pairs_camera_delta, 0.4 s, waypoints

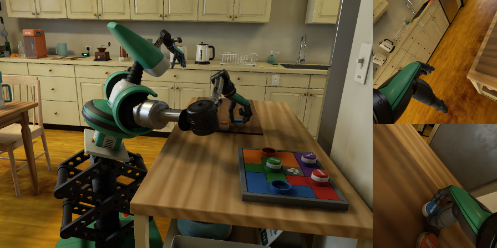R 237 -18 1281, -2 95 31, 98 -4 19, 37, tips 15 20 124, 24 73 126, 6 71 125, -10 40 64, -21 39 58. L -51 -378 1848, -2 95 32, -66 22 -72, 96, tips 15 12 123, 21 -106 124, 4 -106 125, -12 -107 122, -28 -104 102. Base. Camera 1284, 2 -95 -32

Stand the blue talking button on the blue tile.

R: position x=+0 y=-18 z=-6 rotation rx=+0.2 ry=+0.3 rz=-0.4 grip=-15 thumb thumb_x=+1 thumb_y=+17 thumb_z=-3 index index_x=-1 index_y=-12 index_z=-2 middle middle_x=+0 middle_y=-10 middle_z=-3 ring ring_x=+0 ring_y=+0 ring_z=-5 little little_x=+1 little_y=+1 little_z=-3 | L: position x=+0 y=+0 z=+0 | base forward=+0 left=+0 turn_left=+0.0
